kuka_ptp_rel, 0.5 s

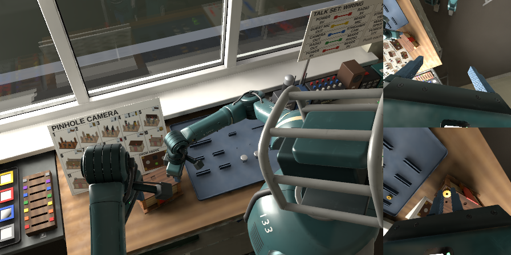R joints 45 48 -63 103 -120 88 -134, 429 -237 120, 1 0 -100, -4 100 0, 18. L joints 122 34 -79 93 -60 115 -112, 390 146 566, 0 0 -100, 0 100 0, 110. Torso joints 500. Base. Camera 171 393 1226, 19 -60 -77, -96 -28 -2

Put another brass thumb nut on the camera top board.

R: PTP_REL {A1 -0.53, A2 -0.44, A3 -0.43, A4 -1.05, A5 -0.67, A6 -1.01, A7 -0.36}
R: GRIP(0.0)
